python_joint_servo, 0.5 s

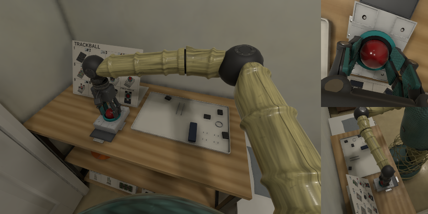R joints 101 -11 84 89 100 82 -80, 528 391 867, 1 -1 -100, 1 100 -1, 59. Torso joints 524. Base. Camera 128 23 1375, 68 20 -70, 29 -96 0
arm.servo_j([1.756, -0.197, 1.461, 1.553, 1.752, 1.437, -1.405])
arm.gripper.move(0.059)
torso.move(0.524)
base.move(0.000, 0.000, 0.000)

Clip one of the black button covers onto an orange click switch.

arm.servo_j([1.772, -0.195, 1.478, 1.551, 1.768, 1.452, -1.408])
